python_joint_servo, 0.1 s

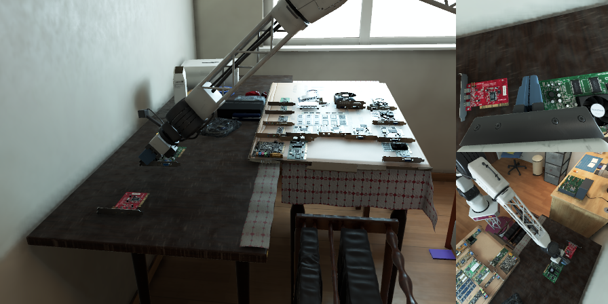R joints -42 29 31 73 96 2 83, 832 751 80, 51 52 -68, 71 -70 0, 0. Camera -292 1214 595, 76 -52 -39, -58 -82 -4
arm.servo_j([-0.740, 0.510, 0.543, 1.276, 1.668, 0.037, 1.441])
arm.gripper.move(0.000)

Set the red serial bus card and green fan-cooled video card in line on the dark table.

arm.servo_j([-0.750, 0.607, 0.432, 1.284, 1.542, 0.028, 1.572])
